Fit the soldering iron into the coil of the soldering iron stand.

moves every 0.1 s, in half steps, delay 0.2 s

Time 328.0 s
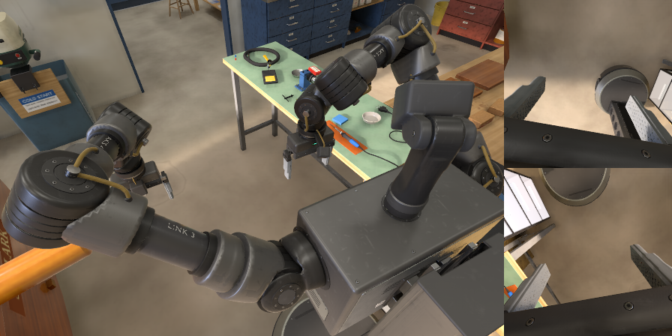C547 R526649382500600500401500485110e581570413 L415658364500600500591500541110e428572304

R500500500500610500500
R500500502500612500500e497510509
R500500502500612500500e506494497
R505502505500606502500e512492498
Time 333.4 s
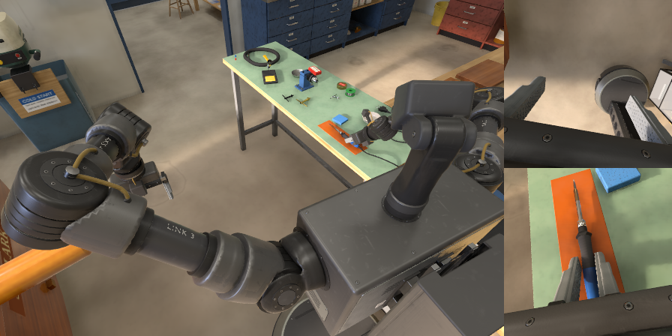C547 R592716488467574559587500549018e673640433 L415658364500600500591500541110e428572303

hold
hold
R500480502
R500452502e502470502
R499418504498502500500e500452500
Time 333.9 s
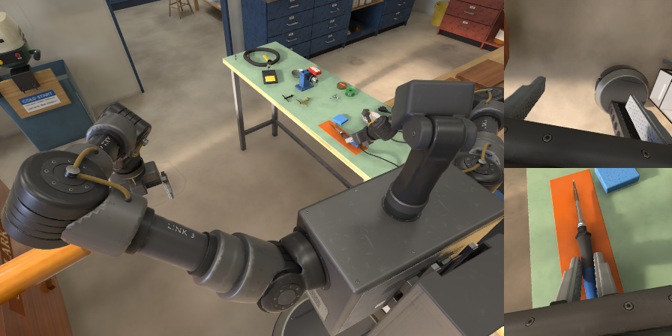C547 R593716488468574559587499549018e673639433 L415658364500600500591500541110e428572303

R498404502496504501500
R496400503488512500500
R499406504478518500500
R499422504471524499500
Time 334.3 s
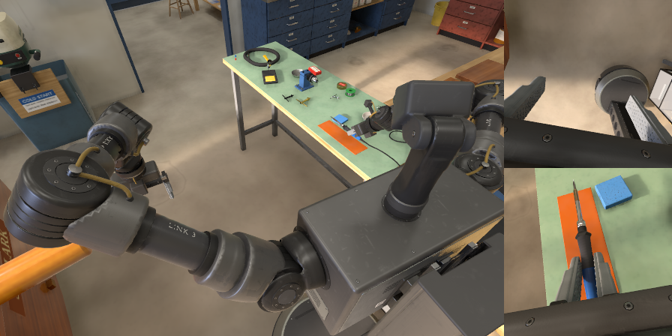C547 R593701488468575558588501548018e673630433 L415658364500600500591500541110e429573303

R499438504469526497500
R498446502469528497500
R498446500469528499500e450444517
R498446498469526499500e453438510
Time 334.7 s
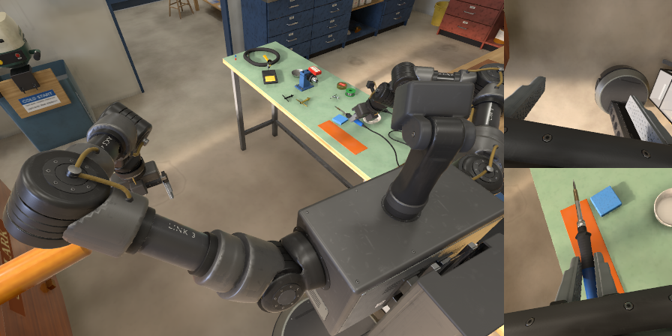C547 R592685489478587545595509530018e664619437 L415658364500600500591500541110e429573303

R498446500469526499500e448434507
R500446500469526497500e444436505
R498446500469526497500e443438502
R498446498469526499500e439440500
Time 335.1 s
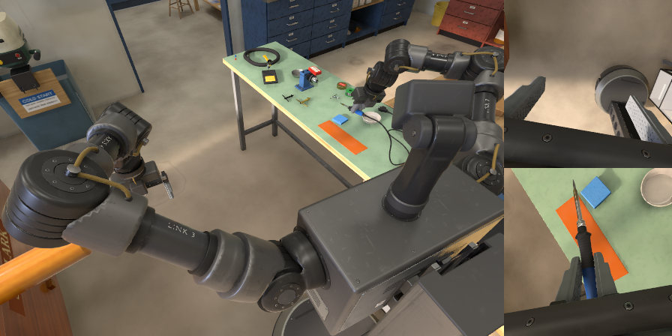C547 R592674489485595529599512510018e654607439 L415658364500600500591500541110e428572303

R498448498471526499500e439444498
R498454498475522498500e442450496
R496462501482518499500e448458495
R498478500488510500500e467474496
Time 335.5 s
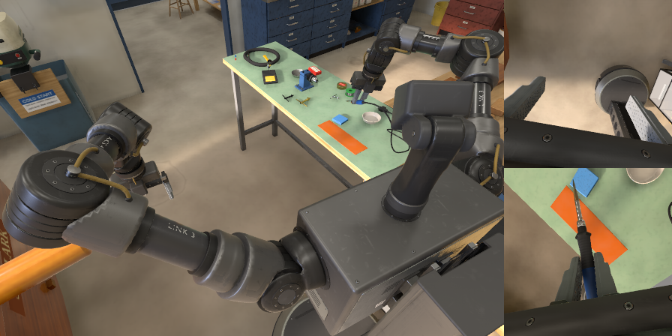C547 R592665489489599513599512492018e643595438 L415658364500600500591500541110e428572303

R500490500
hold
hold
hold
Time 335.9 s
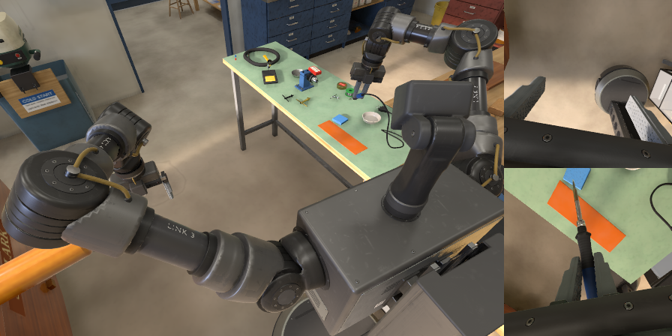C547 R591661489490599506598511486018e638592438 L415658364500600500591500541110e428572303

hold
B501500500
B506500501
B513500502
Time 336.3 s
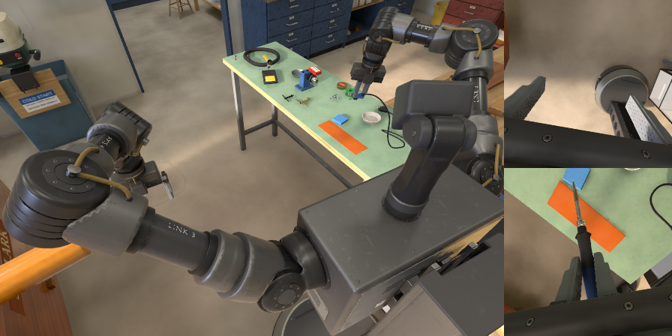C547 R591661489490599507598511486018e638592438 L415658364500600500591500541110e428573304

B522500503
B531500504
B539500505
B546500506
